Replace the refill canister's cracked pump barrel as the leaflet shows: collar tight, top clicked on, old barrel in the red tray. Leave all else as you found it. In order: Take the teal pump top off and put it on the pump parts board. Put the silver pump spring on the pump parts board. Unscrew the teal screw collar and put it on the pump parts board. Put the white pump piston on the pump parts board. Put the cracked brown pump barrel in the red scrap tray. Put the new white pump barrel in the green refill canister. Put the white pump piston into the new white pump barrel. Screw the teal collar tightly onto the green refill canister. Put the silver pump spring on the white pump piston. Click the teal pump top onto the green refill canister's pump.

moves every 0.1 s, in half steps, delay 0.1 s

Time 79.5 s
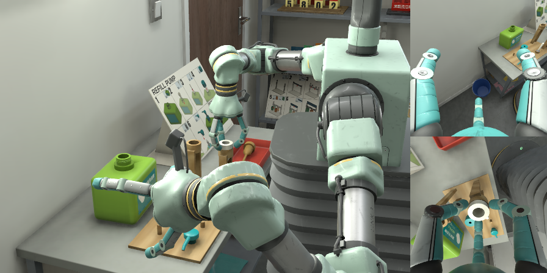C524 R511658602500600500534500406043t500471646i526515646m475514646e541614664 L475610435439542567559469574142t500582647i571459647m429459647e556639403

Rt500504500i497498500m504498500
Rt500504500i497498500m504498500
Rt500499500i499499500m499500500
Rt500503498i496497498m505497498
Rt500508497i490494496m510494496
R504496502t500510497i489494496m512493495
R504472502t500507498i491495497m509495497
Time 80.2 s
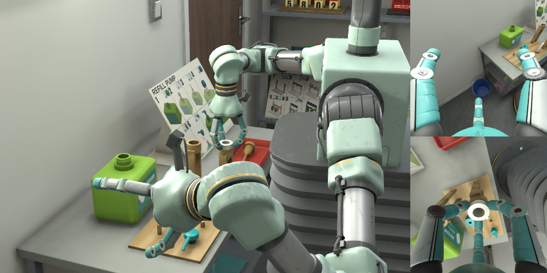C524 R511658602500600500534500406036t500474646i523513646m478513646e541614664 L475610435439542567559469574142t500582647i571459647m429459647e556639403

R503444500i492495497
R501408502
R503384500
R501368502
R503364500
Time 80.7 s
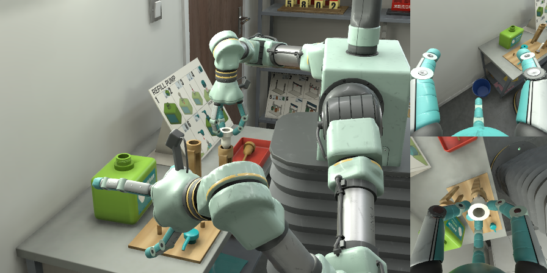C524 R511645602500600500534500406035t500474646i522513646m478513646e538606664 L475610435438542567559469574142t500582647i571459647m429459647e556639403

R504368502t500508497i490494496m510494495
R501376502500498500500t500509497i489493495m511493495
R486398498501480502500t500507498i492495497m508495497
R464424492502460506500m508495497
R432456484505436514500
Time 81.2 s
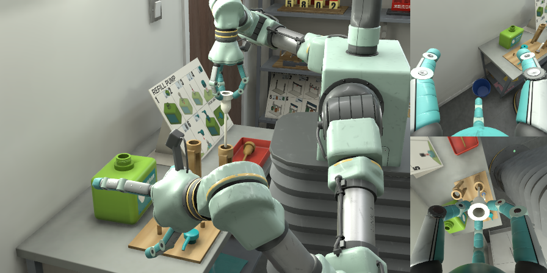C524 R510618602499600500537500407035t500474646i522513646m479512646e535586662 L475610435438542567559469574142t500582647i571459647m429459647e556639403

R406476479507420522500
R388488475512408529500t500508497i490494496m510494496
R379492474516400531500t500509496i489493495m511493495
R375492472518398527500t500510496i488492495m512493494
R374492473519398518500
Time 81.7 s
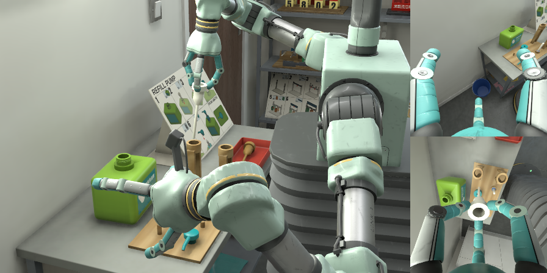C524 R490612597484599502581514442035t500474646i522513646m479512646e530577655 L475610435438542567559469574142t500582647i571459647m429459647e556639403

R373492471520398510500
R373492471521400504500
R381494472517406492500
R392494477515414481500
R404494480512426476500
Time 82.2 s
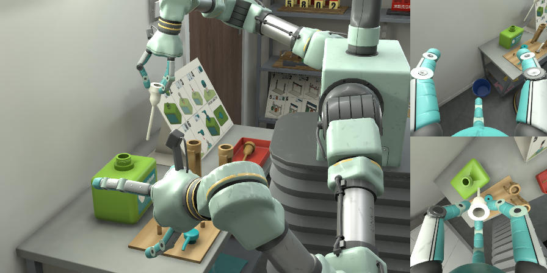C524 R463611591478598500597522514034t500475646i523513646m479512646e520571643 L475610435438542567559469574142t500582647i571459647m429459647e556639403

R417494483509436476500
R429494486506444478500
R438498487504448482500
R449512489502452489500
R461524492500458493500
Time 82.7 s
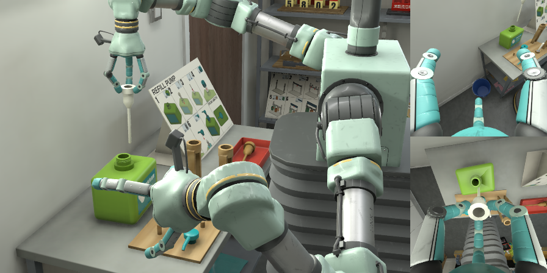C524 R444611587497600500581503559034t500474646i523513646m479512646e509564618 L475610435438542567559469574142t500582647i571459647m429459647e556639403

R478528497
R491522502500488500500
R501510502
hold
hold
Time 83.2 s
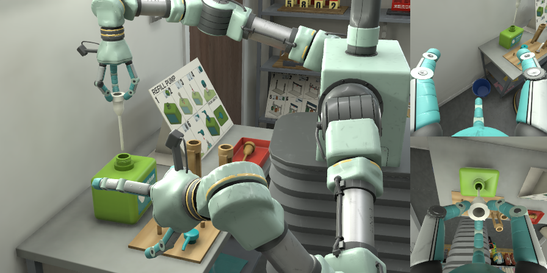C524 R439616586500600500568500573034t500474646i523513646m479512646e505567609 L475610435439542567559469574142t500582647i571459647m429459647e556639403

hold
Ri487493494m511492495
hold
hold
hold
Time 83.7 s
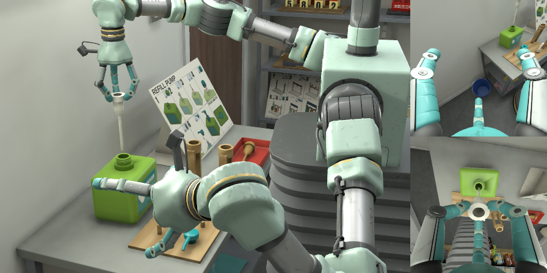C524 R439616586500600500568500573034t500474646i522513646m479512646e505567609 L475610435439542567559469574142t500582647i571459647m429459647e556639403

hold
hold
R507498502
hold
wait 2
R507524500i489492495m512493495
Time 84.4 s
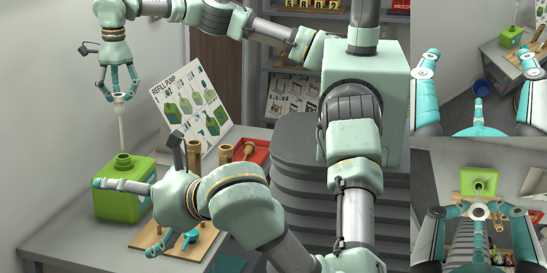C524 R439616586500600500568500573034t500474646i522513646m478512646e505567610 L475610435439542567559469574142t500582647i571459647m429459647e556639403

R508552501
R508584501
R507596502
R506604501t500509497i490493496m509494496e490572520
R506602501t500507497i493495497m507496497e487574512
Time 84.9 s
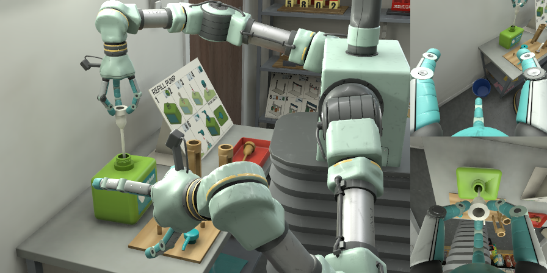C524 R440627586500600500569500573034t500474646i522513646m479512646e505574614 L475610435439542567559469574142t500582647i571459647m429459647e556639403

R504590502
R503572500
R504556502t500507498i492494497
R504548502
R504544502
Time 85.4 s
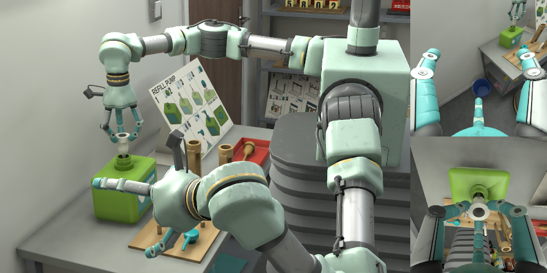C524 R440646585500600500568500573035t500474646i523513646m478512646e504587617 L475610435439542567559469574142t500582647i571459647m429459647e556639403

R504544502
R504542502
R504540502
R504524502
R504512502
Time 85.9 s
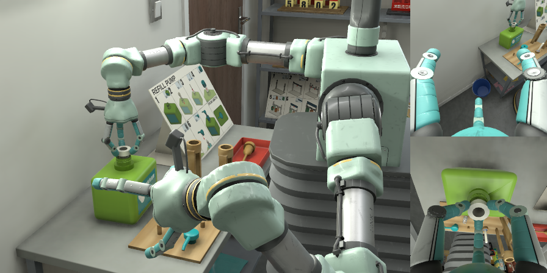C524 R440656585500600500568500573035t500474646i523513646m479512646e503593618 L475610435439542567559469574142t500582647i571459647m429459647e556639403

hold
Rt500509497i490494496m508494497
Rt500510496i489493495m509493496
Rt500508497i491495496m507495497
R504498502t500503499i497498499m502498499
R504496502t500499500i501500500m499501500
R504494502t500498500i502501500m498501500
R504490502t500497500i503502500m497502500
R503470500t500496500i504502500m496502500
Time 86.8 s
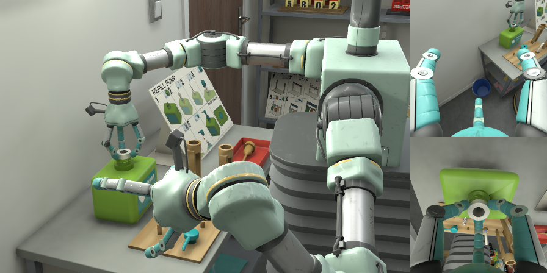C524 R440657586500600500568500573039t500472646i525513646m477513646e503594618 L475610435439542567559469574142t500582647i571459647m429459647e556639403

R507452500500498500500t500493500i506504500m493504500
R527446499500494507500
R552456498501490514500t500496500
R573480500501488524500m497502500
R584502499500486530500i501501501m498501501
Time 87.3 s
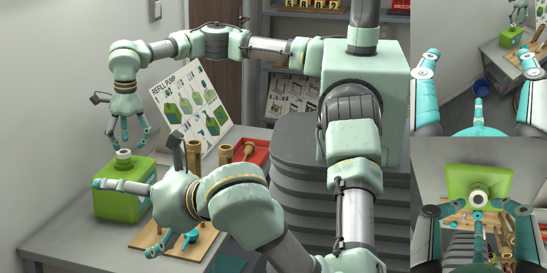C524 R444649585495600500566503575054t500465646i531517646m470517646e505589623 L475610435439542567559469574142t500582647i571459647m429459647e556639403

R596520497499484536500e552534598
R611528494499482536500e556542593
R626532490502480526500
R633534490503478510500
R636536490504476492500
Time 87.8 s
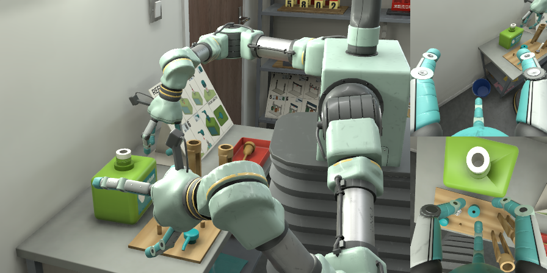C524 R466654584471596499553516583056t500464646i532518647m469518647e517594644 L475610435439542567560469574142t500582647i571459647m429459647e556639403

R634538491504476479500
R630536492506478468500
R624534494505480461500
R606538495504480462500
R589544495504482469500
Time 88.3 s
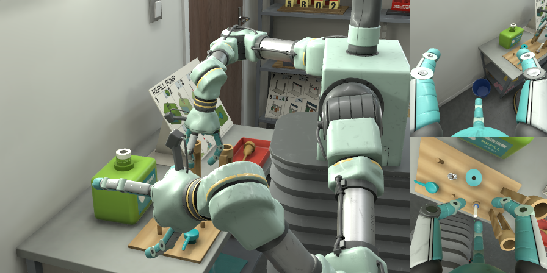C524 R493662582489599499541505591056t500464646i531518647m469518647e521597649 L475610435439542567559469574142t500582647i571459647m429459647e556639403

R562550496503486480500
R534552499
R513540500
hold
hold
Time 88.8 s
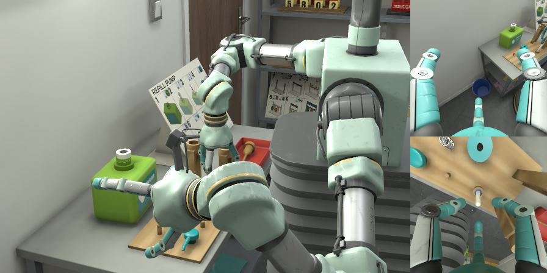C524 R504672581500600500534500594056t500464646i531518647m469518647e521603648 L475610435439542567559469574142t500582647i571459647m429459647e556639403

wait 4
R500498500
hold
hold
R501498502
hold
hold
R501516502t500505500i494497500m506497500
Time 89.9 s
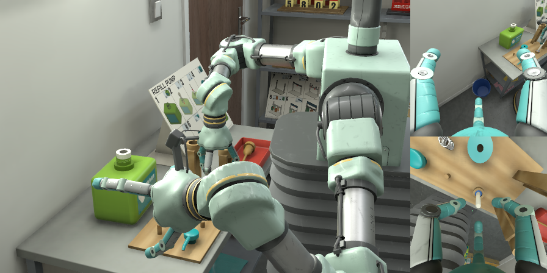C524 R503673581500600500534500594056t500464646i531518647m469518647e521603648 L475610435439542567559469574142t500582647i571459647m429459647e556639403

R501534502498500501500t500512500i489494500m511494500
R503554500i489494500m511494500
R501558502t500502500i496497499m504498499
R504552502t500506498i491495496m509495496
R501540502t500501500i497498499m503499499
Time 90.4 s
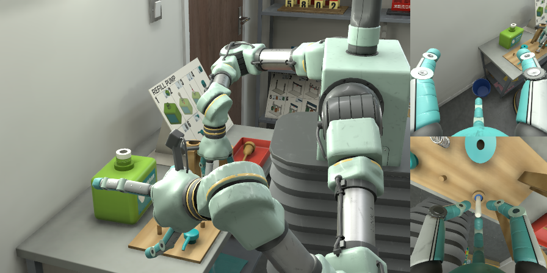C524 R503682581500600500534500594035t500474646i522512647m478512646e521609647 L475610435439542567559469574142t500582647i571459647m429459647e556639403

R501524502t500506499i493496498m507496498
R503510500t500508498i491495497m509495497
Rt500500501i502501502m498501502
hold
Ri507504503m493504503
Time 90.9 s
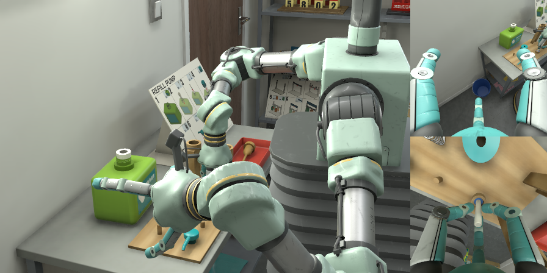C524 R503686581500600500534500594020t500480645i515508645m485509645e522612647 L475610435438542567559469574142t500582647i571459647m429459647e556639403

Rt500503501i498499501m502499501
Rt500505500
Rt500506500i495497500
Rt500506500i495497500m505497500
Rt500505500i495497500m505497500
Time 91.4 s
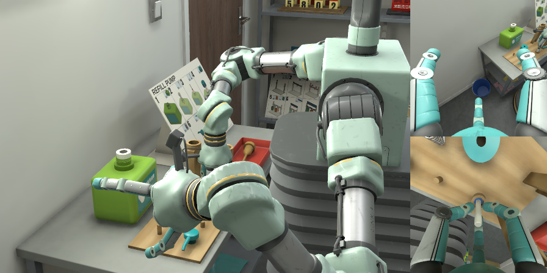C524 R503686581500600500534500594018t500483647i515508647m485509647e522612647 L475610435439542567559469574142t500582647i571459647m429459647e556639403

Rt500506500i495497500m505497500
Rt500506500i495497500m505497500
Rt500501500i499499500m503498500
Rt500504497i494496496m506496496
Rt500508495i488493493m511493493
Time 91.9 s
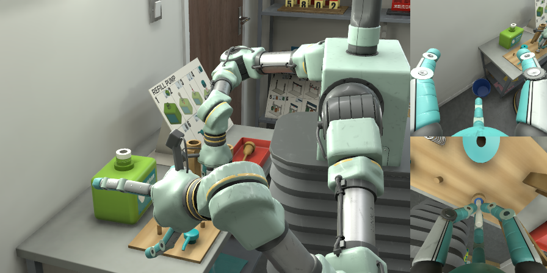C524 R503686581500600500534500594009t500488648i511506648m489506648e522612647 L475610435438542567559469574142t500582647i571459647m429459647e556639403

R501496502t500512493i485492490m514492490
R501474502
R501450502m513493492
R494426502500502503500
R482416503501506504500t500510495
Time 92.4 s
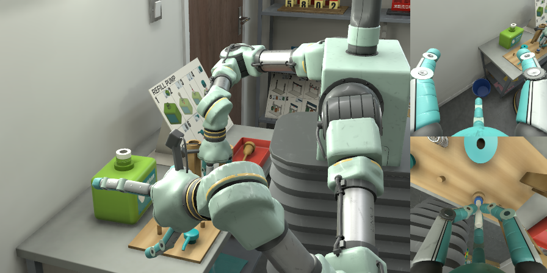C524 R503681581500600500534500594007t500489646i510506646m490506646e521610647 L475610435439542567559469574142t500582647i571459647m429459647e556639403

R456416505500512513500
R432420506497514522500
R413424508496516531500
R404422510495518536500
R400422511494520532500
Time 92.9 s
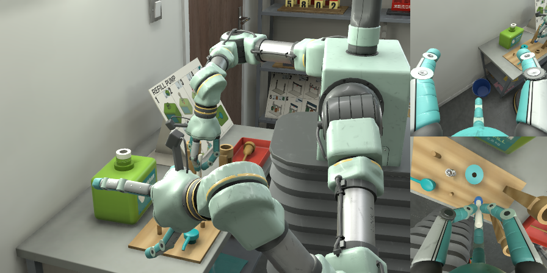C524 R490664582486599499542507591007t500489646i510506646m490506646e521599649 L475610435439542567559469574142t500582647i571459647m429459647e556639403

R399422509494518525500
R397420510495518516500
R396420509496518508500
R394420510496518498500
R396424509496518485500
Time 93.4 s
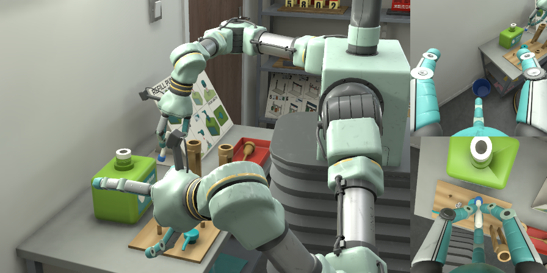C524 R467648584472596499553517583007t500489646i510506646m490506646e519591647 L475610435438542567559469574142t500582647i571459647m429459647e556639403

R404428510498516474500
R410432508499516466500
R420440508500514467500
R426444506501514472500
R439460506500512480500
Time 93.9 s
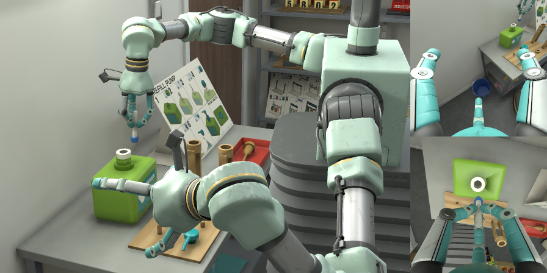C524 R448634585493600500564505576007t500489646i510506646m490506646e510579630 L475610435438542567559469574142t500582647i571459647m429459647e556639403

R456488505
R474516505499506496500
R489536506
R496532505i487491492
R502520503501500502500
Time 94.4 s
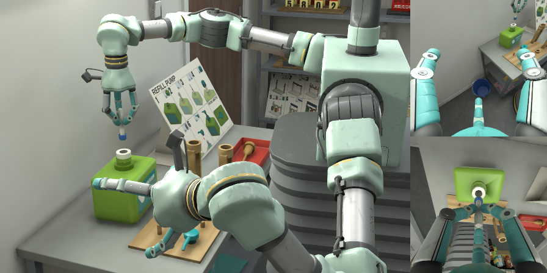C524 R440634586500600499568500573007t500489646i510506646m490506646e504578616 L475610435438542567559469574142t500582647i571459647m429459647e556639403

hold
hold
hold
hold
hold
R503516500
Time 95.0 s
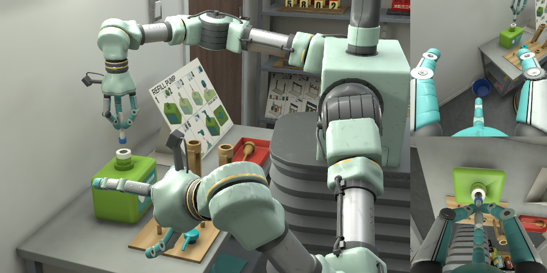C524 R440636586500600500568500573007t500489646i510505646m490506646e504580616 L475610435438542567559469574142t500582647i571459647m429459647e556639403

R503532500
R504540499
R503532500
R503526500
R504520502
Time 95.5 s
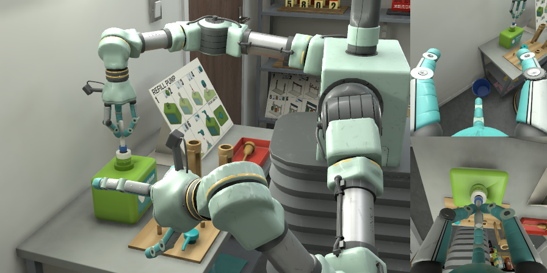C524 R439643586500600500568500573007t500489646i510505646m490506646e504583616 L475610435439542567559469574142t500582647i571459647m429459647e556639403

hold
R504504502
hold
hold
hold
R504516502
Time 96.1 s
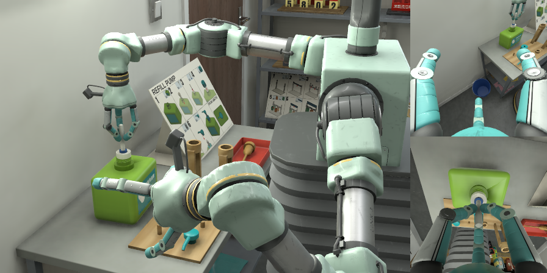C524 R439645586500600500568500573007t500489646i510505646m490506646e504585617 L475610435439542567559469574142t500582647i571459647m429459647e556639403

R504530502
R504540502
R504532502
R504520502
hold
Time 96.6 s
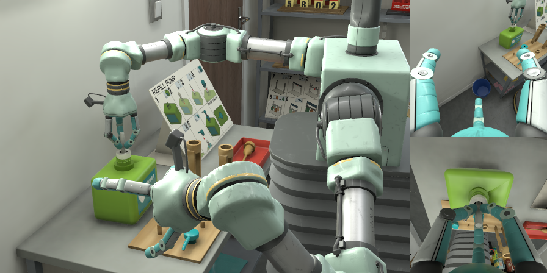C524 R440651586500600500568500573007t500489646i510505646m490506646e503588617 L475610435439542567559469574142t500582647i571459647m429459647e556639403

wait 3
Rt500508496i490493494m509494495
Rt500503499i496498498m503498498
R503494500t500499500i501500500m499500500
R503490500t500498500i502501500m498501500
R504472502t500497500i503501500m497502500
R504452502t500496500i503502500m497502500e498480491
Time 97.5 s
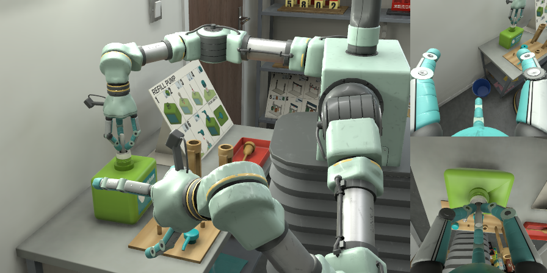C524 R439652586500600500568500573010t500487647i512506647m489506647e503589617 L475610435439542567559469574142t500582647i571459647m429459647e556639403

R504426502t500488500i510506500m490506500e499466488
R507414500500498500500t500481500i517510500m484509500
R520420497501490502500t500477500i521512500m479512500
R540442493500478503500
R567476489499462506500
